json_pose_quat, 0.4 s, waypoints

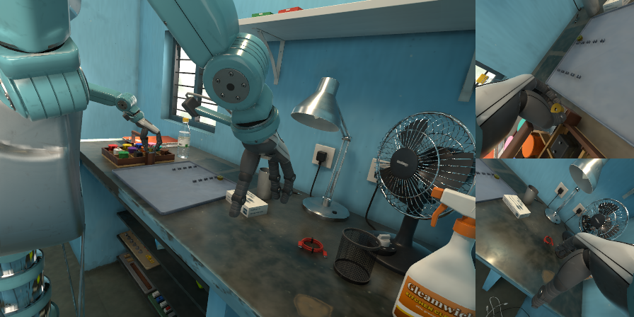R 302 -500 206, 0 0 -100, 100 0 0, 96, tips 15 -12 123, 21 106 124, 4 106 125. L 500 300 84, -1 1 -100, -95 32 1, 18, tips 16 -31 124, 21 -64 125, 4 -65 125. Base. Camera -10 -728 376, 71 66 -25, 70 -70 13
{"right": {"position": [0.302, -0.500, 0.206], "rotation": [0.000, -0.707, -0.707, 0.000], "gripper": 0.096, "thumb": [0.015, -0.012, 0.123], "index": [0.021, 0.106, 0.124], "middle": [0.004, 0.106, 0.125]}, "left": {"position": [0.500, 0.300, 0.084], "rotation": [0.001, 0.582, -0.813, -0.004], "gripper": 0.018, "thumb": [0.016, -0.031, 0.124], "index": [0.021, -0.064, 0.125], "middle": [0.004, -0.065, 0.125]}, "base": [0.000, 0.000, 0.000]}

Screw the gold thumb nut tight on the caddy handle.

{"left": {"position": [0.500, 0.302, 0.085], "rotation": [0.002, 0.304, -0.953, -0.002], "gripper": 0.003, "thumb": [0.015, -0.040, 0.121], "index": [0.020, -0.058, 0.124], "middle": [0.004, -0.061, 0.124]}}
